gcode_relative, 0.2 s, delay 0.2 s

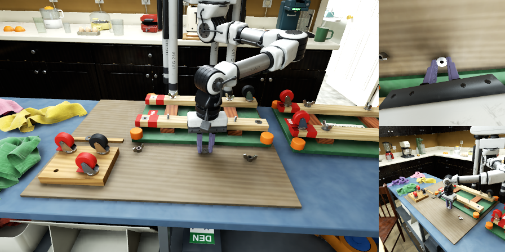R 709 -151 828, 0 0 -100, -12 -99 0, 23. Base. Camera 1240 -328 1263, -82 19 -54, 22 98 2

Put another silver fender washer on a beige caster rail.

G91 G1 X-16.9 Y27.3 Z26.7 A0.0 B0.0 C0.0 S0.6
